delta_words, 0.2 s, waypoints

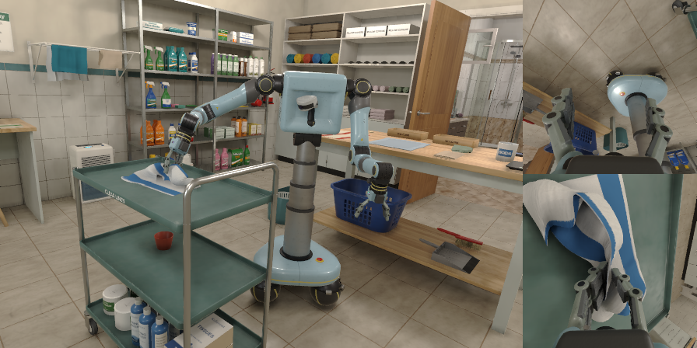R -362 382 1321, -32 87 -38, -69 -49 -54, 3. L 507 540 1342, 0 97 23, -100 0 0, 104. Camera 1233, 2 27 96, 100 -6 0

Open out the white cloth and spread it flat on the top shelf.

R right 6 down 11 away 7 tipaway 0 open 10 L right 0
